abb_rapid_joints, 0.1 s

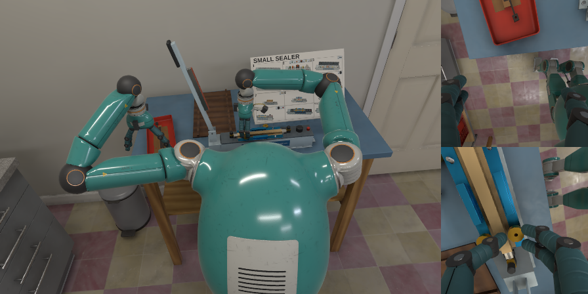R joints 130 32 -64 105 107 -99 -71, 359 66 99, -2 1 -100, -100 8 2, 19, tips 0 -19 146, 12 17 147, -12 17 146. L joints 126 147 -54 136 -45 115 -60, 184 404 174, 0 0 -100, 0 -100 0, 126, tips 0 75 145, 12 -74 147, -12 -74 147. Torso joints 352. Base. Camera -548 11 826, 74 13 -66, 11 -99 -8
T_ROB_R: MoveAbsJ [130.1,32.4,-64.1,105.5,107.1,-98.7,-71.1], vmax, fine, tool0;
T_ROB_R: g_MoveTo 19.0;
T_ROB_R: Set_thumb [0.0,-18.9,145.8];
T_ROB_R: Set_index [11.5,17.5,146.8];
T_ROB_R: Set_middle [-11.5,17.1,146.2];
T_ROB_L: MoveAbsJ [126.4,146.7,-54.0,136.3,-44.7,115.3,-60.4], vmax, fine, tool0;
T_ROB_L: g_MoveTo 126.1;
T_ROB_L: Set_thumb [0.0,75.1,145.5];
T_ROB_L: Set_index [11.5,-74.0,146.6];
T_ROB_L: Set_middle [-11.5,-74.0,146.6];
Set_torso [352.4];
Set_base [0.0,0.0,0.0];

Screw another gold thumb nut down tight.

T_ROB_R: MoveAbsJ [130.1,31.6,-62.9,105.1,106.6,-100.3,-100.5], vmax, fine, tool0;
T_ROB_R: g_MoveTo 18.8;
T_ROB_R: Set_thumb [0.0,-18.8,145.9];
T_ROB_R: Set_index [11.5,17.1,146.2];
T_ROB_R: Set_middle [-11.5,17.2,146.2];
T_ROB_L: MoveAbsJ [126.4,146.5,-53.0,135.7,-44.1,115.9,-60.2], vmax, fine, tool0;
Set_torso [347.7];
Set_base [-0.1,0.1,0.0];
